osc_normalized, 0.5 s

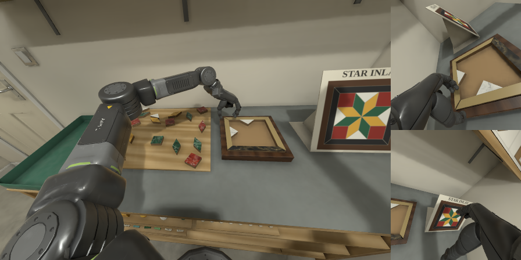R 599 -116 1229, 0 0 -100, 100 0 0, 96, tips 15 -12 123, 21 106 124, 4 106 125, -13 107 122, -28 104 102. L 628 251 915, 0 0 -100, -71 71 0, 53, tips 15 -13 124, 23 -80 125, 6 -81 125, -10 -40 66, -22 -39 59. Base. Head 36 35. Camera 136 53 1290, 58 48 -66, 58 -81 -8

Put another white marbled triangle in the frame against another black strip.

[0.001, 0.002, 0.000, 0.000, 0.000, 0.000, -1.00, 0.000, 0.000, 0.000, 0.000, 0.000, 0.000, 0.000, 0.000, 0.000, 0.000, 0.000, 0.000, 0.000, 0.000, 0.000, -0.218, 0.690, 0.044, 0.006, 0.002, 0.421, -0.10, 0.000, 0.000, 0.000, 0.000, 0.000, 0.000, 0.000, 0.000, 0.000, 0.000, 0.000, 0.000, 0.000, 0.000, 0.000, 0.000, 0.000, 0.000, 0.000, 0.000]
